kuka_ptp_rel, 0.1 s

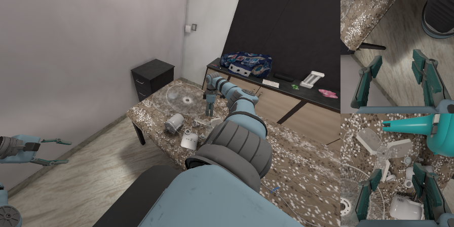R joints 4 72 55 67 -93 -52, 211 -642 230, -20 0 -98, -32 94 7, 64. L joints 66 -4 43 26 -109 52, 540 78 331, -6 -44 -90, -65 70 -30, 62. Torso joints 373. Camera 72 -61 791, 43 -51 -74, -76 -65 0

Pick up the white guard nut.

R: PTP_REL {A1 -5.14, A2 0.54, A3 7.55, A4 0.52, A5 4.96, A6 3.65}
L: PTP_REL {A1 -0.04, A2 -0.20, A3 -1.05, A4 3.14, A5 0.81, A6 5.14}
L: GRIP(63.1)
